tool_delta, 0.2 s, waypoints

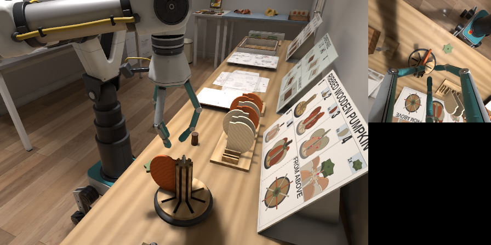R -25 327 448, 2 100 1, 37 -2 93, 29, tips 0 -21 199, 18 10 199, -18 10 199. Camera 1303, 1 53 85, 100 -1 0

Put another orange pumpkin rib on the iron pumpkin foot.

R446622500500500500489t500503500i497499500m502499500
